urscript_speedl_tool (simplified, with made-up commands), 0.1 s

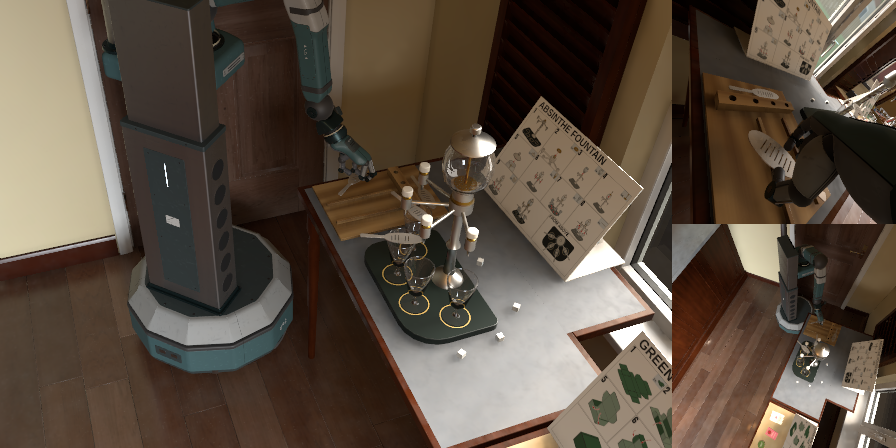R 103 1351 1666, 1 100 1, 86 0 -51, 18, tips 16 24 107, 18 68 108, 6 45 63. Base. Camera 1415, 2 67 74, 100 -4 0

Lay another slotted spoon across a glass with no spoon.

speedl(in_tool([0.004, -0.058, -0.069, -0.09, 0.29, 0.38]), a=5)
rq_move(247)
set_thumb([0.000, 0.000, 0.000])
set_index([0.000, 0.000, 0.000])
set_middle([0.000, 0.000, 0.000])
set_base([0.000, 0.000, 0.00])
